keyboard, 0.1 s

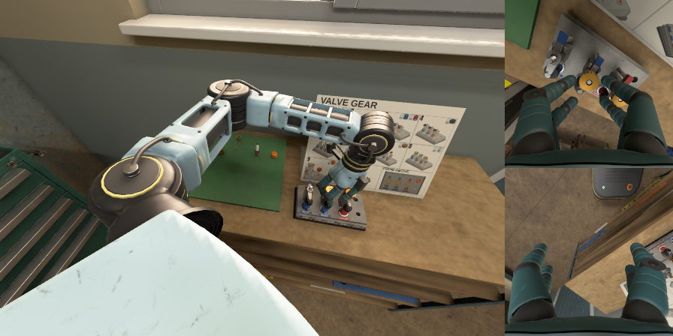R 416 261 -77, 0 100 0, -63 0 78, 112, tips 19 -66 131, 19 66 131, -19 66 131, -19 -66 131. L 235 455 281, 0 100 0, 94 1 34, 33, tips 19 24 131, 19 -25 131, -19 -25 131, -19 25 131. Base. Head 51 50. Camera 566, 0 77 64, 100 0 0

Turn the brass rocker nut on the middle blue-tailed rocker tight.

L> d1 r1 q4 x1
